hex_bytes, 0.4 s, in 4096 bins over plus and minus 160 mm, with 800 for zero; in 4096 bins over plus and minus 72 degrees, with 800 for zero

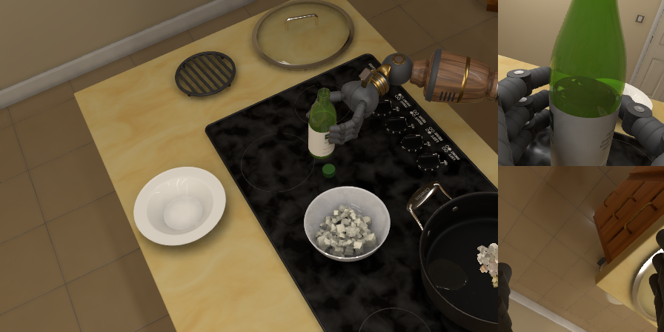R 259 1130 1703, 0 100 0, -33 0 -94, 126, tips 0 -75 145, 23 74 147, 0 74 147, -23 74 147. L 10 1133 978, -78 1 -63, -63 -12 77, 54, tips 0 39 144, 23 -33 146, 0 -33 147, -23 -32 147. Camera 2244, -11 79 61, 99 14 0

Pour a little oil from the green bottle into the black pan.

800800800800800800000800800800800800800800800800800800800625A6B7546A67F98B6B12800800800800800800800800800800800800
